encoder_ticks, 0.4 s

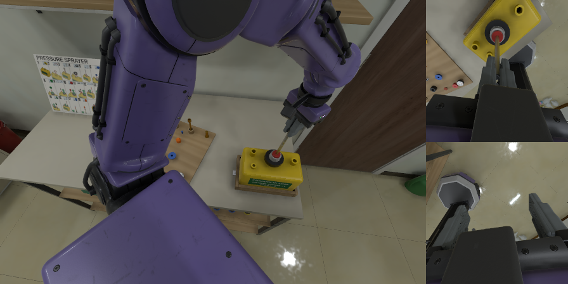R joints 153 6 -54 79 48 -96 -26, 416 -569 465, 0 0 -100, 0 -100 0, 94. L joints 159 -9 12 102 22 -65 14, 484 135 336, 0 0 -100, -26 -96 0, 9. Torso joints 822. Base. Head 48 56. Camera 98 53 746, 37 42 -83, 74 -67 0
3785,2115,1435,2948,2593,956,1751,94,3855,1945,2184,3213,2299,1311,2209,9,822,0,0,2048,2595,2685

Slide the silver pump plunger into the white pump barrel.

3784,2115,1435,2947,2593,955,1751,94,3840,1941,2183,3220,2293,1338,2201,0,822,0,0,2048,2595,2685
